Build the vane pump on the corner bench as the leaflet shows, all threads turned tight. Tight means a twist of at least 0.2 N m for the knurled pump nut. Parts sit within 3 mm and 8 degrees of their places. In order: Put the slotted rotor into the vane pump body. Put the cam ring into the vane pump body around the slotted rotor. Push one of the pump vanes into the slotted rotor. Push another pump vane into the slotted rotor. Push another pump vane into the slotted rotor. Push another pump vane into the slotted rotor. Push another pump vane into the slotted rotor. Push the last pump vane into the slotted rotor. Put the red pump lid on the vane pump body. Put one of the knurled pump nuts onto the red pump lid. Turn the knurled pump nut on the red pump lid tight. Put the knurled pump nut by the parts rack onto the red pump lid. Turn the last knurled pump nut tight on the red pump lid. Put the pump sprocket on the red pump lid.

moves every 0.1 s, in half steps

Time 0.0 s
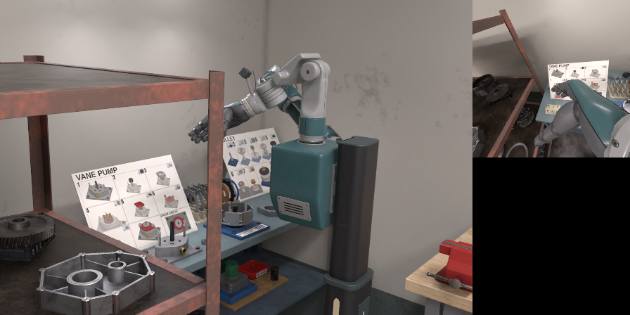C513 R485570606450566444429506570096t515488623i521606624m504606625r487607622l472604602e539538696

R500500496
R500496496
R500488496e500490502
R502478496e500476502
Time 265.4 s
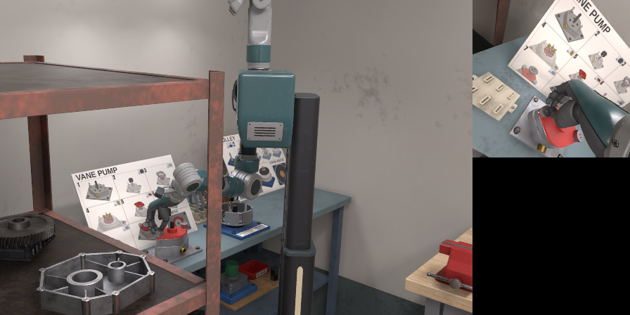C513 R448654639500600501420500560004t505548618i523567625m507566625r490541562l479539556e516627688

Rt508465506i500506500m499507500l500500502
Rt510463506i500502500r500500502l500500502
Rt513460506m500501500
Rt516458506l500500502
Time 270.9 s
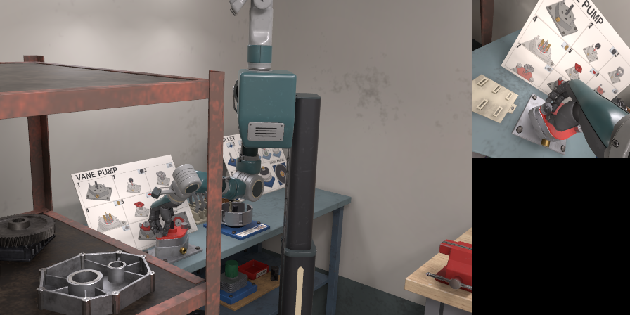C513 R449654638500600500429500570009t509536623i524565625m505554623r490543556l478542551e517627683

R494498492t501498500i500502500m500503500
Rt502498500i500502500m500503500
Rt503493500i500506500m500509501r500499501l500499501
Rt505490501i500506500m501514502r500499502l500500503
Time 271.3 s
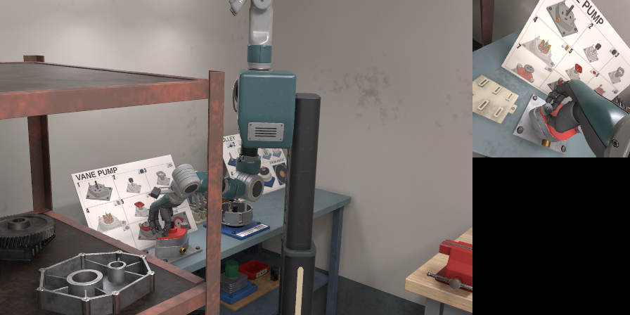C513 R449654638500600500429500570015t508532623i524567625m505558623r490543556l478542551e516627683

Rt507489501i500504500m502515502r500498506l500499504
Rt505494501i500499500m501510502r500499504l501497504
Rt502499501m500502501r500499506l501498505
Rr500499505l500500503
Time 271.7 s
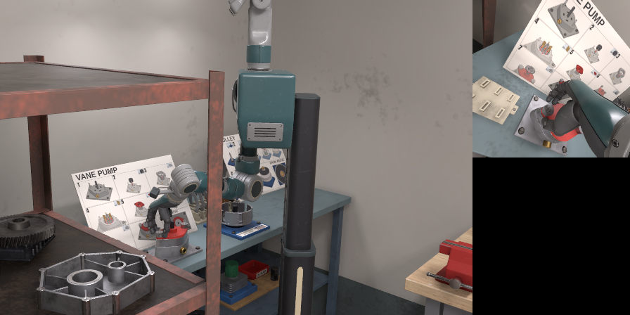C513 R448654637500600500429500570035t515522624i524570625m506573625r490541561l478539556e516627683

Rl500500503
Rm500499500
R502498498r500500501
R502486498
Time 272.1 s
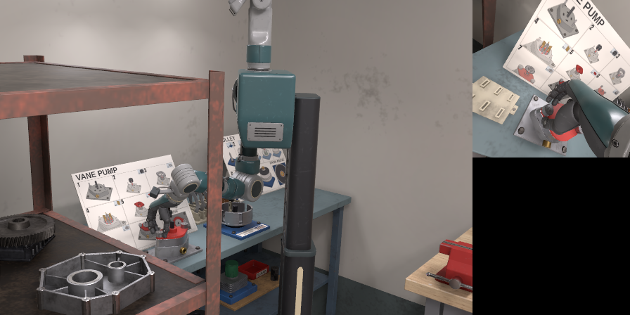C513 R448653637500600500429500570032t515523625i524570625m506571625r490540566l478539559e516627683

R500472500t500497500i500503500m500502500
R492458510500494502500i500504500m500503500
R484446526502488502500t500497500e472498528
R472434546504480504500
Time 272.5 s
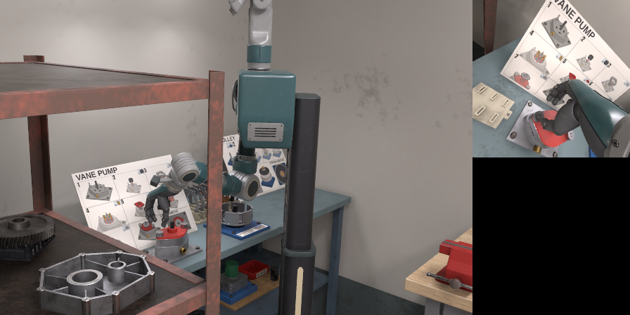C513 R446644641499600501425499566038t515520625i524573625m506573625r490540566l478539559e513627685

R461426562504474504500
R459422570504472504500
R461420572504472504500e480490546
R463420572504472504500e496496522
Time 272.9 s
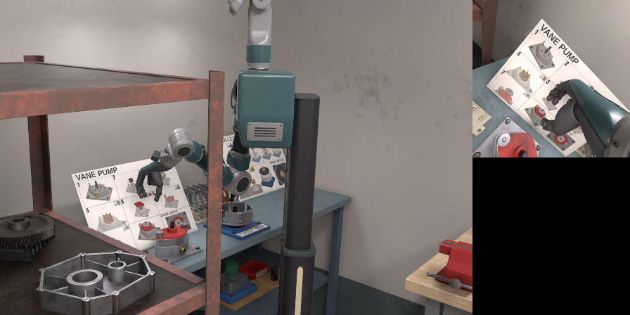C513 R438630655496600502414496551039t515520625i524574625m506574625r490540566l478539559e506625697

R465422574504472504500e488492526
R465424576504474504500e470484546
R465424580504476504500e461476560
R469424580504476504500e461474560
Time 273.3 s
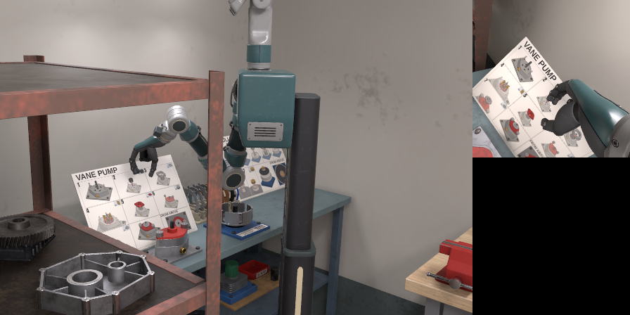C513 R430614671494600503406493534039t515520625i524574625m506574625r490540566l478539559e501622705

R473424582504476504500e461466572
R477426584504478504500e465460576
R479428586502480502500e473460570
R481432588502480502500e483458566
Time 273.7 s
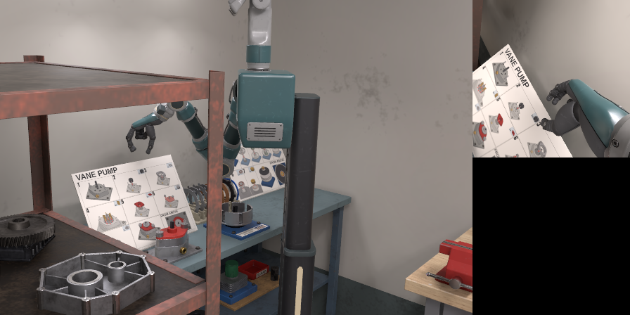C513 R423597692491599504402490516039t515520625i524574625m506574625r490540566l478539559e494614719

R485434590502480502500e497442588
R491438594502480502500e519424614
R497442598502482500500e541410620
R503448600502482500500e553422596
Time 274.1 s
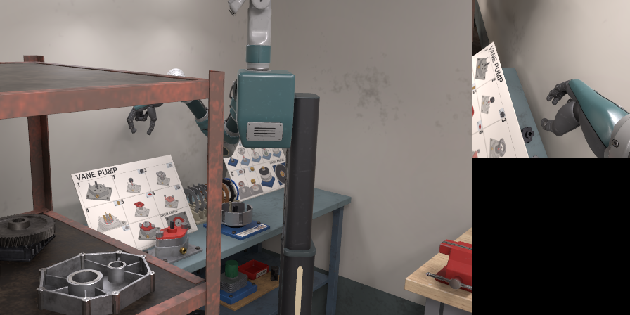C513 R421585713489599504401489502039t515520625i524574625m506574625r490540566l478539559e497600740

R509452600502482500500
R515464602502484500500
R521476606502484500500
R533494606502486500500
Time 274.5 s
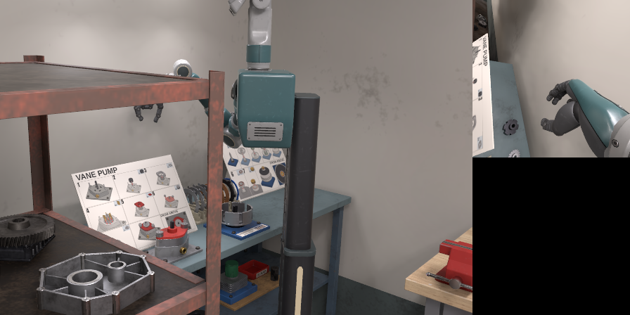C513 R424579736489599504401490489039t515520625i524574625m506574625r490540566l478539559e506592749

R541508604502486500500
R547530596504488500500
R551548588504488500500
R551566574504488498500
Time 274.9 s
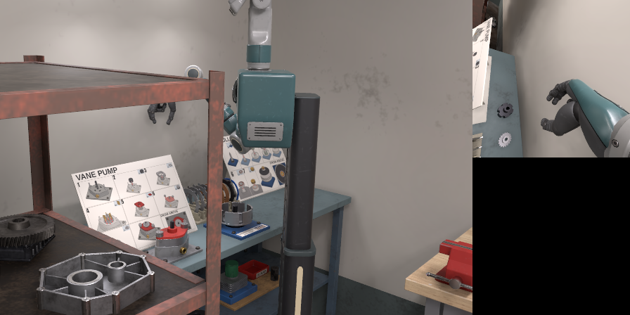C513 R435586756489599504403490480039t515520625i524574625m506574625r490540566l478539559e516597747

R549578562504490498500
R542592548502492496500
R538600536502492496500
R530606526504492498500
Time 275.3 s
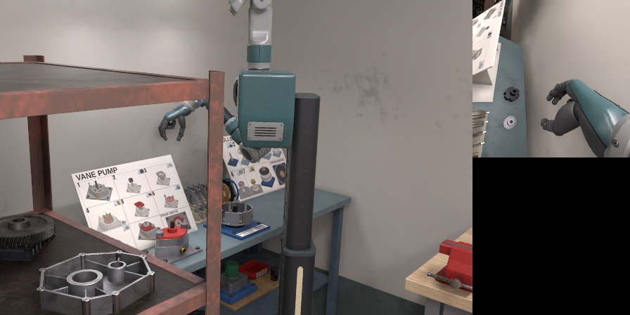C513 R443606765491599504404492473039t515520625i524574625m506574625r490540566l478539559e525604739

R522610516504492498500
R512614508502494496500
R506616502502494496500e512526464
R498614496502496496500e504526464
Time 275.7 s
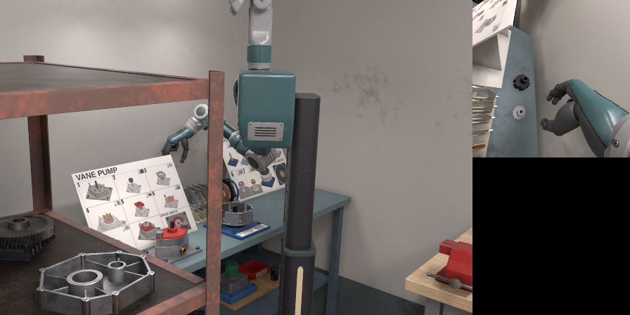C513 R446627767492600504405494469039t515520625i524574625m506574625r490540566l478539559e531610731

R490612490504496496500
R484606486504498496500
R480600484502498496500
R478586484
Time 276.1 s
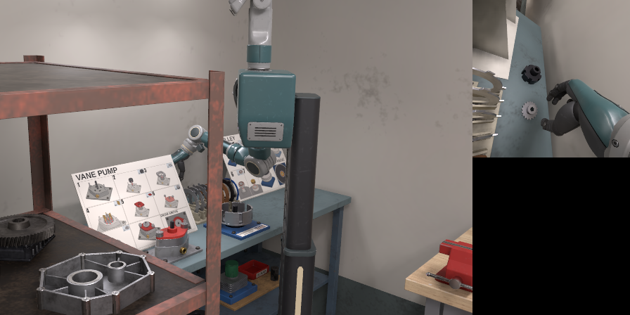C513 R443650765496600506406498467039t515520625i524574625m506574625r490540566l478539559e530614725

R480572484502500498500
R484554486502500498500
R488542488502500498500
R492526492
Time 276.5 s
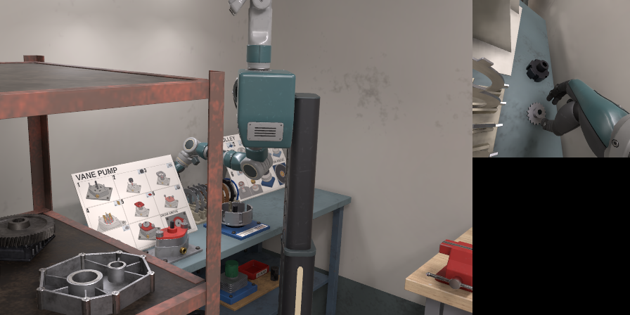C513 R439664762498600506406500466039t515520625i524574625m506574625r490540566l478539559e527616722

R496514494
R498504496
hold
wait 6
R502498500
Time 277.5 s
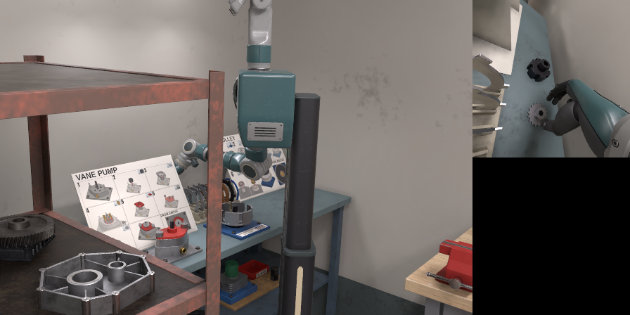C513 R439665762497600507406500466039t515520625i524574625m506574625r490540566l478539559e526617722

hold
R502498498
hold
R502500498
R506510498
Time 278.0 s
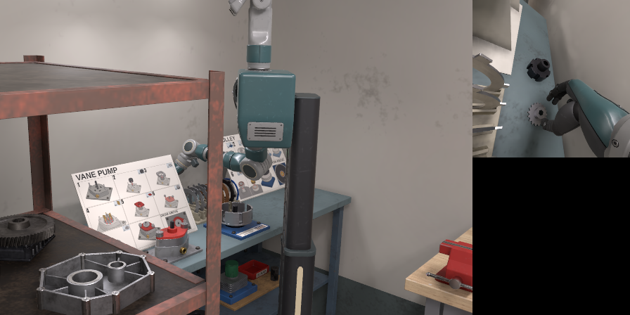C513 R439665762497600507406500466039t515520625i524574625m506574625r490540566l478539559e526617722

R508520498
R508528498e494504492
R504530498t500504500i500497500m500497500e490504492
R502524498t500507500i500495500m500495500e490504496
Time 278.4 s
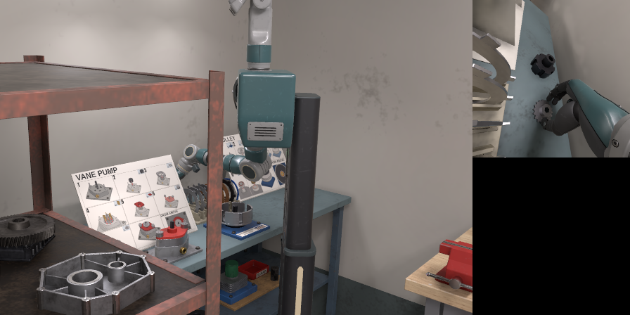C513 R440671762497600506406500466036t515522625i524572625m506572625r490540566l478539559e525618720

R502514498
R502506498t500505500i500495500m500495500
Rt500505500i500495500m500495500
Rt500505500i500495500m500495500
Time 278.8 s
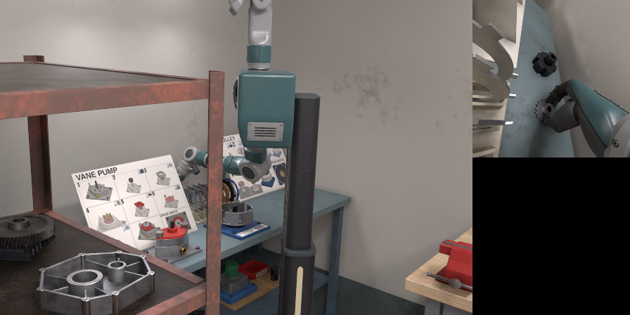C513 R440673762497600506406500466024t515528625i524567625m506566625r490540566l478539559e525618720

Rt500500499i500495500m500495500
Rt501505498i499498499m500498499
Rt501514496i498495498m500495497r500500498l501500498
Rt502523493i498492497m500493496r500500497
Rt502522493i499491497m500492496l501501497
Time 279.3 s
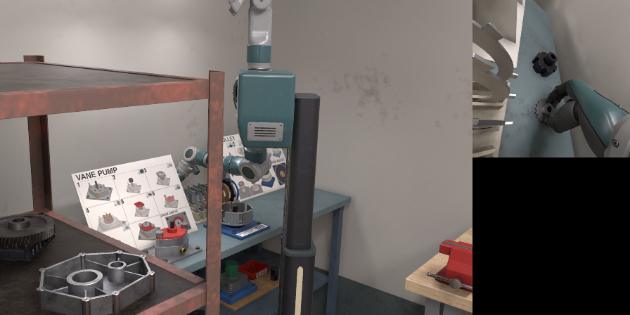C513 R440673762497600506406500466021t515529624i523566625m506565625r490540564l479539558e525618720

Ri499490497m500491496r500500497
Rr500500497l501500498
R502494498m500491497l500500498
R502484498r500500497l500500498
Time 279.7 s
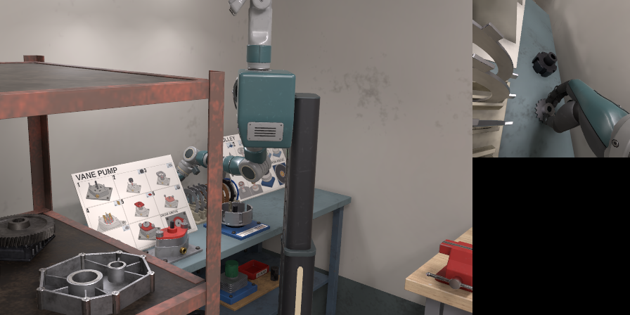C513 R440673762497600506406500466020t515530624i524565625m506565625r490540561l479540555e525618720

R502470498
R506456498500496500500r500501497l500501498
R510442496500492500500
R522424494498480500500
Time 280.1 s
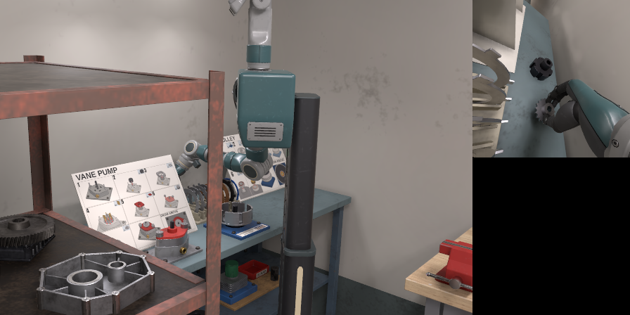C513 R441665762497600506407500464020t515530624i524566625m506565625r490541558l479541553e527617722

R536408490498470500500r499501498l500501498
R546400484496464502500
R550398474496460502500e524472534
R552400464496458500500r500502499
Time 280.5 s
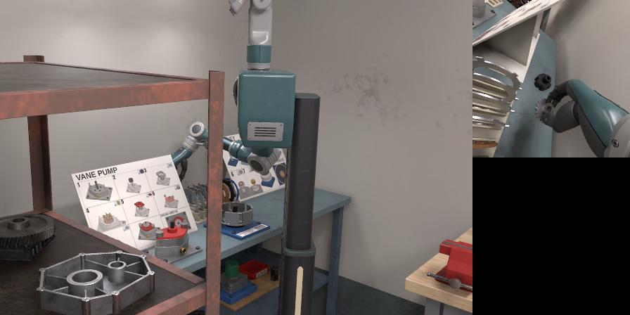C513 R449645759495600504418498443020t515530624i524566625m506565625r490542556l478542551e534611729

R552404454498458500500
R553412442498460500500
R553422430498460500500e542466528
R551436418498460500500e552454534
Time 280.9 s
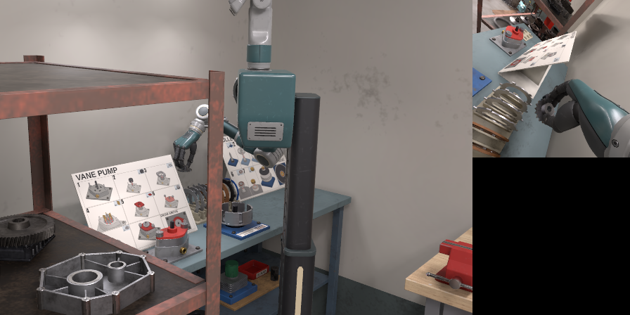C513 R458628750493600501435497424020t515530624i524566625m506565625r490543556l478542551e541606734

R549448406498458500500e548456530
R543462396496458500500e540460524
R535474390498460500500e530464520
R527488386498460500500e512478514
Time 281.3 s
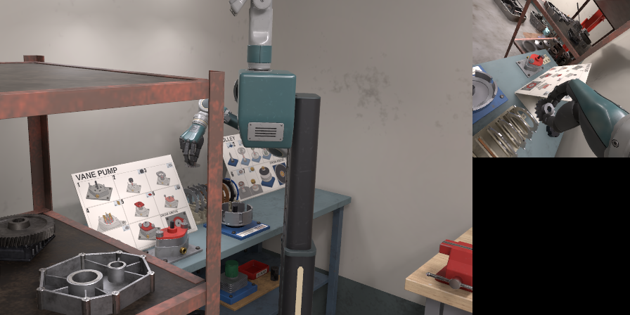C513 R467618730493600499460496408020t515530624i524566625m506565625r490543556l478542551e550597739

R519498384498460500500e494494508
R511508382498460500500
R505516382500460500500
R499522384500460500500
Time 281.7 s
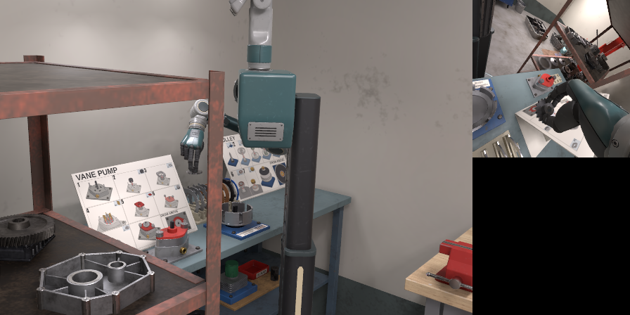C513 R470618707494600497488496401020t515530624i524566625m506565625r490543556l478542551e546596741

R495528384500460502500
R489532386500460502500e416524503
R483536388500460502500e404536487
R479540390502460502500e396546469
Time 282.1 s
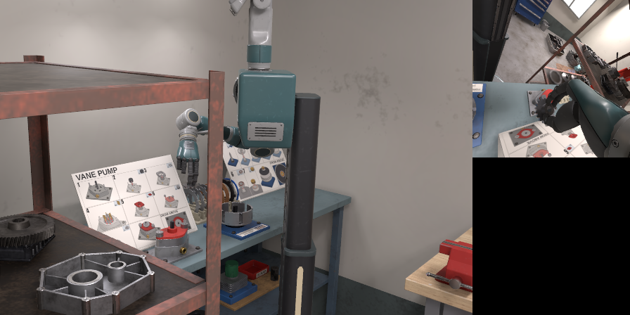C513 R468625680494600495521497402020t515530624i524566625m506565625r490543556l478542551e529601742

R475542392502462502500e398552449
R473542396502462502500e403552435
R473540404500464502500e413544431
R475536416500468502500e429534437
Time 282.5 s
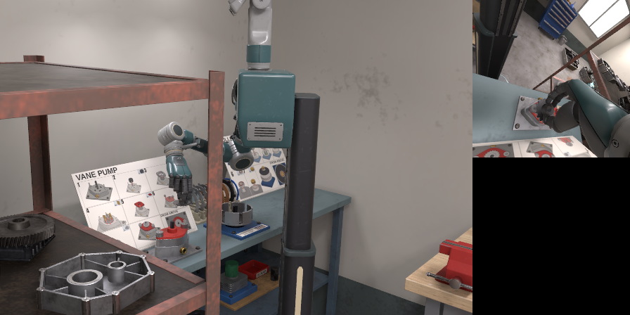C513 R462634659494600496547499412020t515530624i524566625m506565625r490543556l478542551e508611730

R479530432502474502500
R484524446502480502500
R488520460500486502500
R494516478500492500500
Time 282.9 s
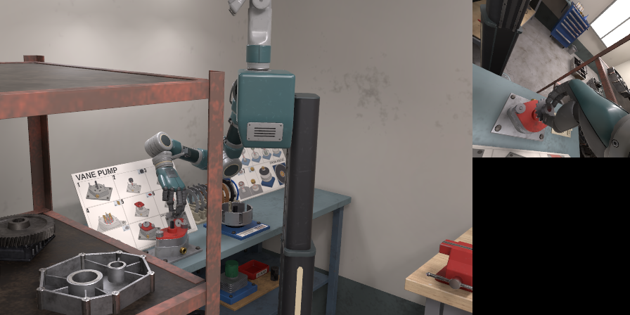C513 R458640647494600496561500420020t515530624i524566625m506565625r490543556l478542551e498615720

R498512492
R502506498
hold
R502500498
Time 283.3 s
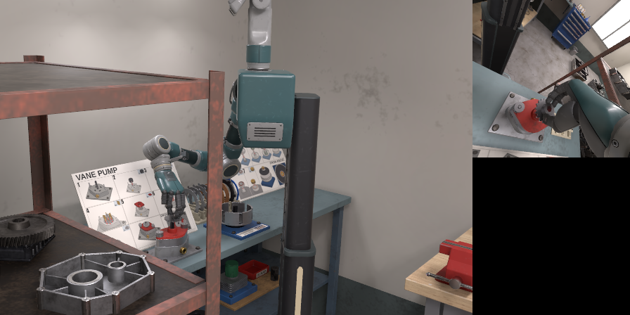C513 R458641647495600496562500421020t515530624i524566625m506565625r490543556l478542551e497615719

hold
hold
Rt501519494m499490496
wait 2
R500504502496498498500
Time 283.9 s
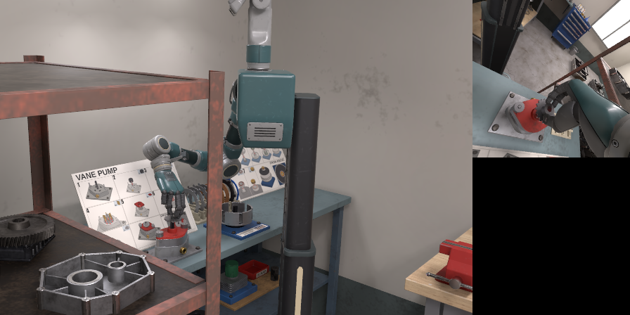C513 R458641647495600495562500421020t515530624i524565625m506565625r490543556l478542551e497615719

R496508504492498496500
R496512504494498498500
R498512500496498500500
R500512498
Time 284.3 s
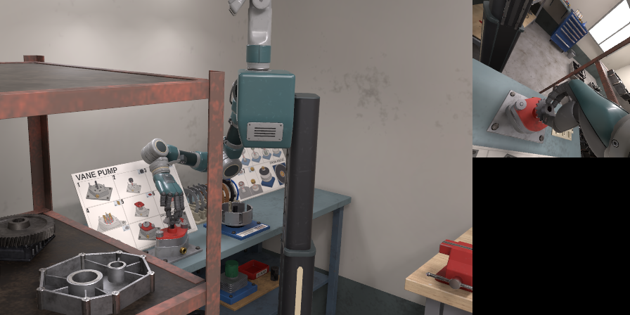C513 R457644647496600491563495422020t515530624i524565625m506565625r490543556l478542551e498615720

R502510496500500500500
R502506496
hold
R502500498
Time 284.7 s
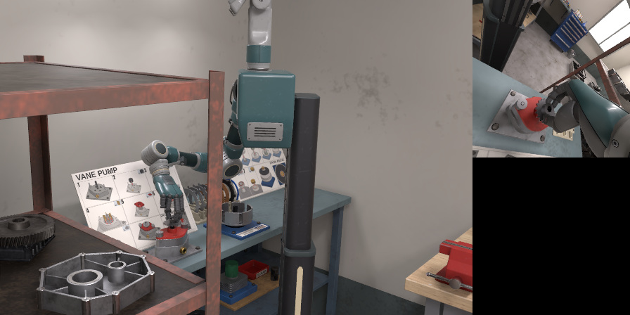C513 R457645647497600491563495422020t515530624i524565625m506565625r490543556l478542551e498616720

hold
hold
R502506498
R502512498
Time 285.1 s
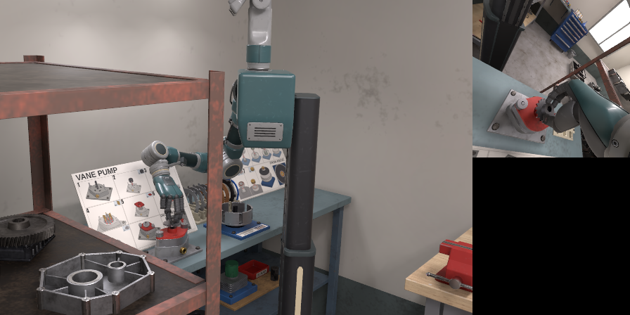C513 R457646647496600491563495422020t515530624i524565625m506565625r490543556l478542551e499616720

R502514496
R502512496
R502510498
R502508498
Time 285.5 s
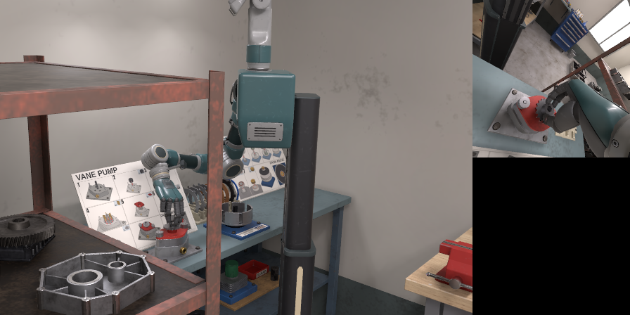C513 R457649647497600491563495422020t515530624i524565625m506565625r490543556l478542551e499616720

hold
hold
Rt501514496i499492498m500493497
Rt500505499i500497499m500498499
